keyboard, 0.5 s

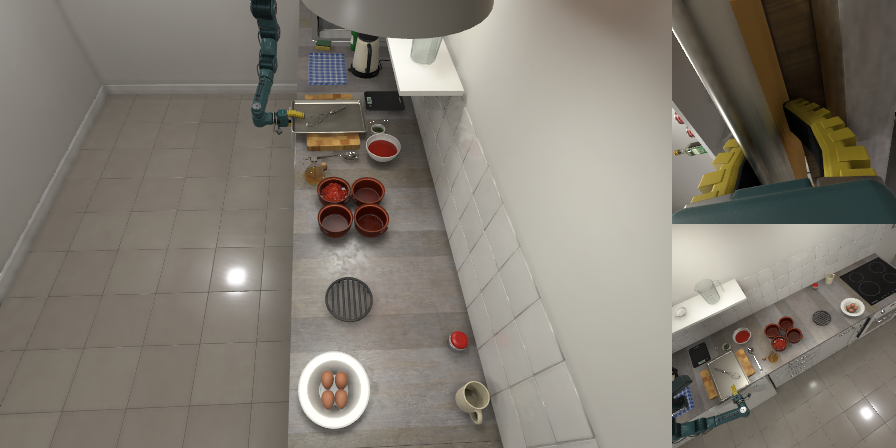R -134 1255 1563, 100 1 8, -1 100 0, 2. Base. Camera 1298, 2 82 57, 100 -3 0

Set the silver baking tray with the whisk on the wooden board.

> f5 s1 k1 j8 z29
